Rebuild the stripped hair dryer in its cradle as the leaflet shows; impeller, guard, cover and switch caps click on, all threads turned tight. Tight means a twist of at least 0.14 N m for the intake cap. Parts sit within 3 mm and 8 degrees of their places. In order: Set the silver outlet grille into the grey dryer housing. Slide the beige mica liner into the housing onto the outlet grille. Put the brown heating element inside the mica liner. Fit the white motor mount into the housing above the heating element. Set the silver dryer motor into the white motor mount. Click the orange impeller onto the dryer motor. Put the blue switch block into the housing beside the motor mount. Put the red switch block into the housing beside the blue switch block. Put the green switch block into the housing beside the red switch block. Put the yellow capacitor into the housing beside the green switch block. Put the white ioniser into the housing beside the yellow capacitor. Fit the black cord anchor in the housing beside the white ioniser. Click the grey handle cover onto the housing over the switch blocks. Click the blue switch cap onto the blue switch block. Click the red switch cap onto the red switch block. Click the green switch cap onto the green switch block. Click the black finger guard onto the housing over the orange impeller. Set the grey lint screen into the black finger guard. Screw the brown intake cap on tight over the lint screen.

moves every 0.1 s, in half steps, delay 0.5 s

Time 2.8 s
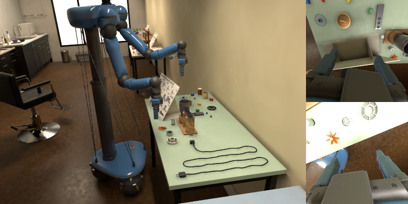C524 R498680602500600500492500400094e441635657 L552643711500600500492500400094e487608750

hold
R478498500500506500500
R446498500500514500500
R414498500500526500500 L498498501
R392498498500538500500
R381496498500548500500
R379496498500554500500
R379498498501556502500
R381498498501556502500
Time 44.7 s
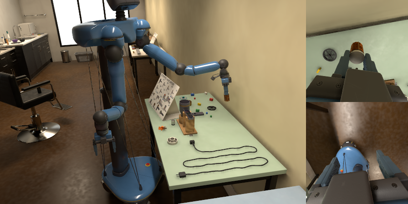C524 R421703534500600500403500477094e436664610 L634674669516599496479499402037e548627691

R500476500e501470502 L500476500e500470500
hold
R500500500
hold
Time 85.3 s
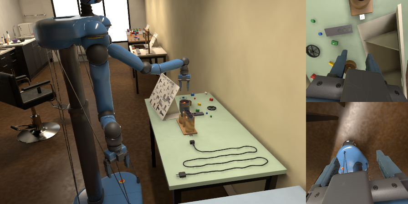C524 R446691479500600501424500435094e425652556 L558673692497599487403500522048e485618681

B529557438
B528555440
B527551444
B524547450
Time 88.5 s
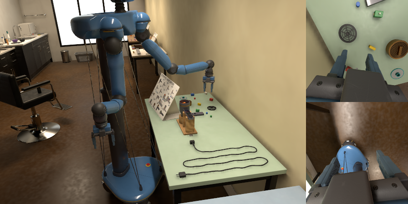C524 R421691533500600500403500477094e437652609 L608690725495599486405500531048e532633720

L460530610501476502500
L456534608500478500500
L454538599502480499500
L461546576502484499500
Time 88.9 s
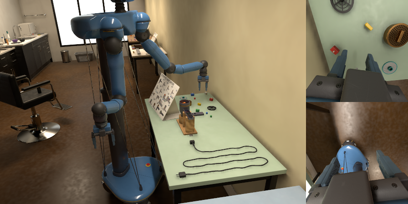C524 R421691533500600500403500477094e437652609 L603695747498599485401500512048e529633728

L472548551501490502500
L485530525501496502500
L496508508
hold
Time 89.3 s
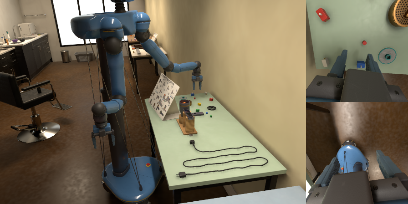C524 R421691533500600500403500477094e437652609 L592703774501599485400500491048e525631741

hold
L500514500
L500530500500498500500
L502532499
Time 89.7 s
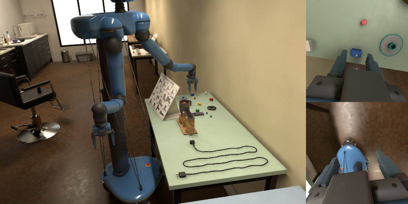C524 R421691533500600500403500477094e437652609 L587711784502599486401500485048e525629746

L503526500
L500514500
hold
hold
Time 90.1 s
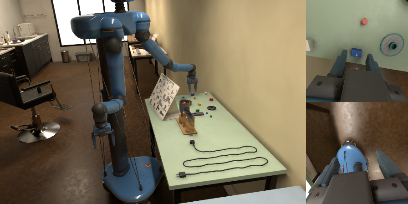C524 R421691533500600500403500477094e437652609 L587714784502599486401500485048e527627747

L500498500502500499460
L500500500500500500460
L500500500500500500460
L501500502500500500460
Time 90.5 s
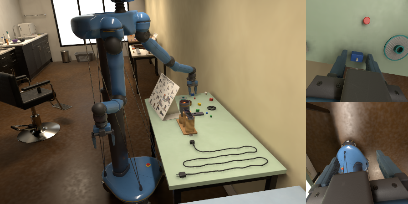C524 R421691533500600500403500477094e437652609 L587718784502599486401500484048e529624749

L500502500500500500469
hold
L500496500
L500472500
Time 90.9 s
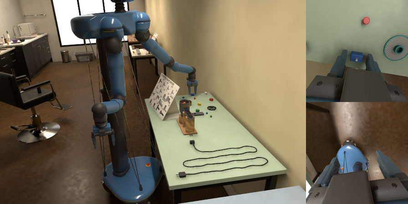C524 R421691533500600500403500477094e437652609 L587718784502599486401500484038e529625748

L500450500
L497462500
L496484498
hold
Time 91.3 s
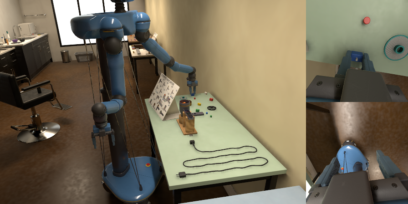C524 R421691533500600500403500477094e437652609 L587718784502599486401500484029e529625748

hold
L503500500
hold
L508490488
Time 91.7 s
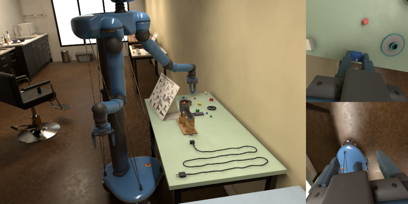C524 R421691533500600500403500477094e437652609 L587711784502599487401500484029e525630745

L520474468
L534460444
L545454419
L548452404
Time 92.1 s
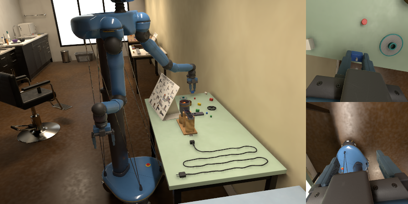C524 R421691533500600500403500477094e437652609 L587711784502599486401500484029e525629745

L546452398
L541456395
L538456395497502500500
L534458393
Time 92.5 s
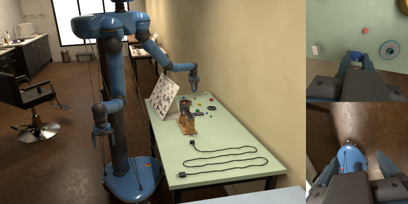C524 R421691533500600500403500477094e437652609 L593704775502599487401500484029e525632739

L531458392
L527460391
L523460389
L517462388
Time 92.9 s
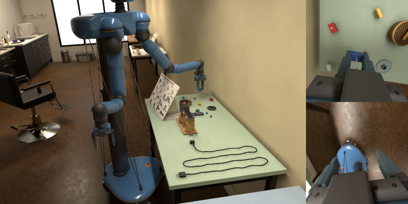C524 R421691533500600500403500477094e437652609 L602695755502599487401500484029e527634731

L515464388
L511466386
L507466384499502498500
L502468385
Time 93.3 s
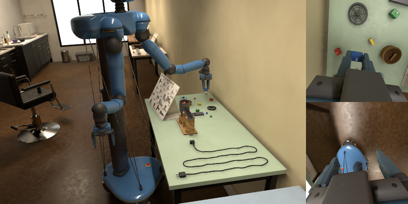C524 R421691533500600500403500477094e437652609 L609686731502599486401500485029e530634721

L497468384
L490470382
L482474383
L475478386
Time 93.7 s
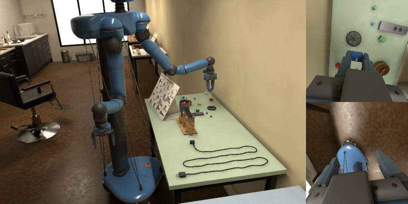C524 R421691533500600500403500477094e437652609 L612677702503599486401500485029e532633708

L466482388
L458486390
L447488393497502500500
L434494402
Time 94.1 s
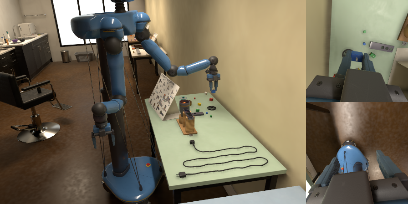C524 R421691533500600500403500477094e437652609 L611671679503599486401501486029e533632700

L420504413
L408510428
L398516444
L390524466
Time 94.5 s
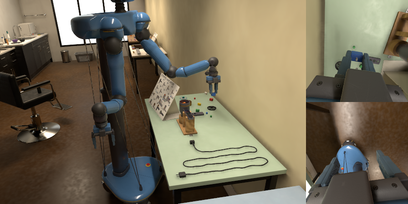C524 R421691533500600500403500477094e437652609 L603667651503599486401501486029e529632687

L385530485
L389532503
L396530515
L426522516
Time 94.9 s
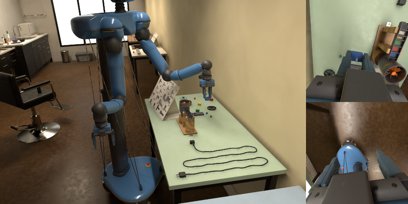C524 R421691533500600500403500477094e437652609 L587667634503599485401501486029e521636682

L466512509
hold
hold
hold
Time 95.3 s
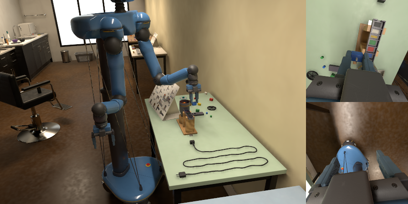C524 R421691533500600500403500477094e437652609 L559674630504599485401502486029e499647689

hold
L497514500501502502500
L497528500
L499528498501500502500
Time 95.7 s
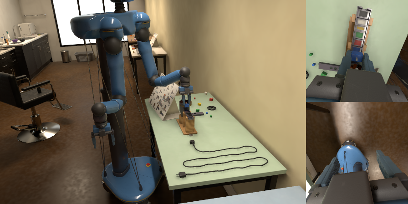C524 R421691533500600500403500477094e437652609 L552677632503599485401501486029e496648691

L500522500
L500516500
L500516500
L500518500
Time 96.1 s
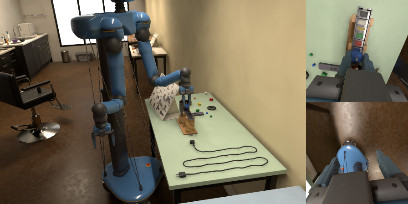C524 R421691533500600500403500477094e437652609 L552678632502599486401500487029e496648691

L500518500
L500512500
hold
hold
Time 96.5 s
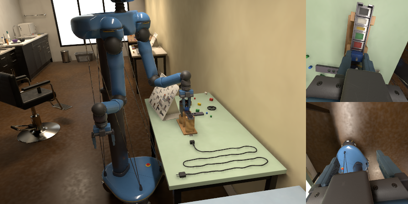C524 R421691533500600500403500477094e437652609 L552684632502599486401500487029e495649692

L500502500
L500500500500500500510
L500500500500500500509
hold
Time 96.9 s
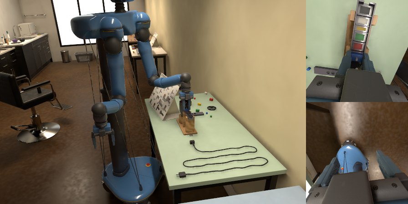C524 R421691533500600500403500477094e437652609 L552686632502599486401500487029e495649692

hold
hold
hold
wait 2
L500476500
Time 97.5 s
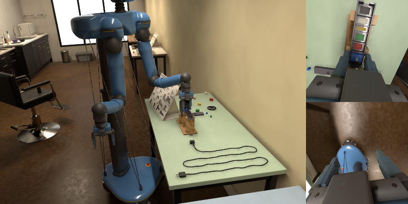C524 R421691533500600500403500477094e437652609 L552687632502599486401500487038e495649692

L504454499500498500510
L528452493500490500500
L555462489500480500500
L585468488500466500500
L608472490500452500500
L618476500500444500500
L618482512500438500500
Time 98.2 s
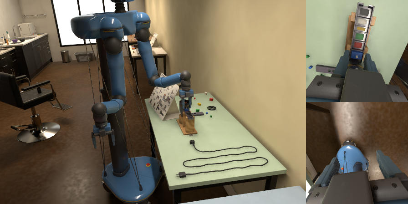C524 R421691533500600500403500477094e437652609 L553680631502599486401500485038e498648690

L615488528500432500500
L612496540500430497500
L608504554500428497500
L601512565499428498500
